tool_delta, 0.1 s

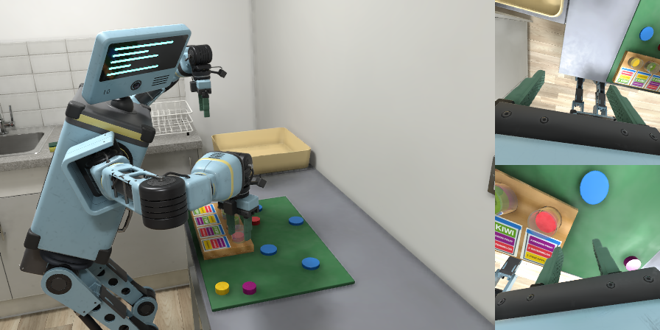R -48 624 1107, -1 100 0, 79 1 -62, 48. L -180 390 1637, 0 100 0, 25 0 -97, 100. Base. Camera 717, -1 35 94, 100 4 0

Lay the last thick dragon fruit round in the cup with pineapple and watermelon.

R462541512500500500500 L500500500500500500500 B500500500
